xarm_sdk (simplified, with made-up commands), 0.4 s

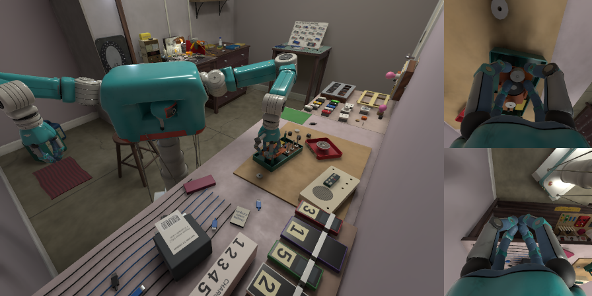R 369 -318 177, 0 1 -100, 3 100 1, 5, tips 0 -9 124, 9 0 124, 0 9 123, -9 0 123. L 360 429 67, 0 -1 -100, -9 -100 1, 33, tips 0 23 123, 23 0 123, 0 -23 123, -23 0 123. Base. Camera 984 138 598, -79 13 -60, 18 98 -2
right.set_servo_cartesian([368.6, -318.2, 177.2, 179.7, 0.0, 178.5])
right.set_gripper_position(32)
right.move_thumb(0.0, -9.0, 123.5)
right.move_index(9.4, 0.0, 123.7)
right.move_middle(0.0, 9.0, 123.4)
right.move_ring(-9.4, 0.0, 122.8)
left.set_servo_cartesian([359.7, 429.2, 67.2, 179.7, 0.0, -5.2])
left.set_gripper_position(220)
left.move_thumb(0.0, 22.6, 123.2)
left.move_index(22.9, 0.0, 123.2)
left.move_middle(0.0, -23.4, 123.1)
left.move_ring(-23.2, 0.0, 122.8)
base.move(0.0, 0.0, 0.0)

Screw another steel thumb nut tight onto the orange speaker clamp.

right.set_servo_cartesian([368.7, -318.1, 177.2, 179.7, 0.0, 178.5])
right.set_gripper_position(27)
right.move_thumb(0.0, -8.8, 123.4)
right.move_index(9.8, 0.0, 123.4)
right.move_middle(0.0, 9.2, 122.7)
right.move_ring(-9.1, 0.0, 122.6)
left.set_servo_cartesian([359.8, 429.3, 66.7, 179.7, 0.0, -5.3])
left.set_gripper_position(154)
left.move_thumb(0.0, 17.6, 123.2)
left.move_index(17.9, 0.0, 123.3)
left.move_middle(0.0, -18.4, 123.1)
left.move_ring(-14.2, 0.0, 122.8)
base.move(-0.2, 0.0, 0.0)
